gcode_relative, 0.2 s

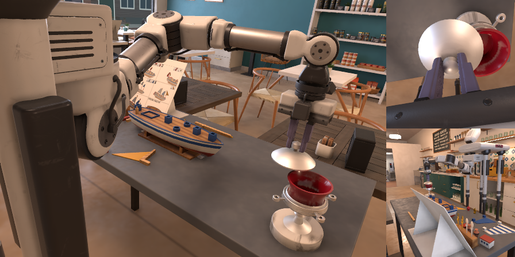R 660 -234 219, 0 0 -100, 0 -100 0, 21. Base. Camera 22 -380 502, 75 53 -40, 61 -79 8

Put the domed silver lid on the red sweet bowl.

G91 G1 X0.5 Y-0.5 Z0.3 A0.0 B0.0 C0.0 S0.3
